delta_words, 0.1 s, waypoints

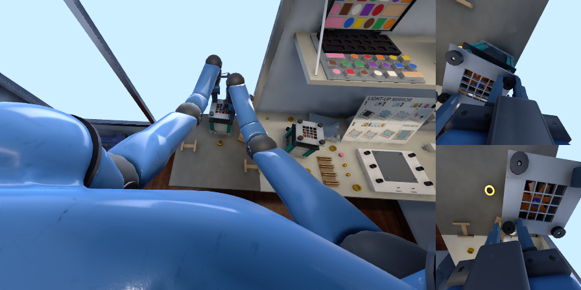R 73 662 522, -1 100 0, -17 0 99, 35. L -20 663 648, 0 100 0, -16 0 99, 24. Base. Camera 871, 0 89 45, 100 0 0

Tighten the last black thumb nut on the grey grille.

R up 1 away 1 tipaway 0 close 17 L right 1 away 1 tipaway 0 close 6 B500500500
